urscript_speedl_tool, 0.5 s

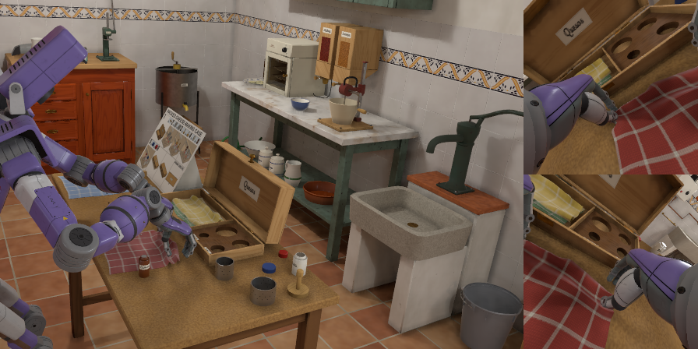R -203 847 1497, -1 100 -1, 92 1 40, 34, tips 15 23 124, 21 71 125, 4 72 125, -13 71 122. L -283 861 1678, -1 100 -1, -88 -1 -47, 0, tips 17 -43 124, 22 -55 126, 3 -45 125, -13 -47 122. Base. Camera 877, 3 35 93, 100 -8 0

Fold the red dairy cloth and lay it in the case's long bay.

speedl(in_tool([0.000, 0.003, 0.003, 0.00, 0.00, 0.00]), a=5) # right
rq_move(171) # right
set_thumb([0.000, 0.001, -0.001]) # right
set_index([0.000, -0.002, 0.000]) # right
set_middle([0.000, 0.000, -0.001]) # right
set_ring([0.000, 0.000, 0.000]) # right
speedl(in_tool([0.000, 0.000, 0.000, 0.00, 0.00, 0.00]), a=5) # left
rq_move(254) # left
set_thumb([0.000, 0.000, 0.000]) # left
set_index([0.000, 0.000, 0.000]) # left
set_middle([0.000, 0.000, 0.000]) # left
set_ring([0.000, 0.000, 0.000]) # left
set_base([0.000, 0.000, 0.000])
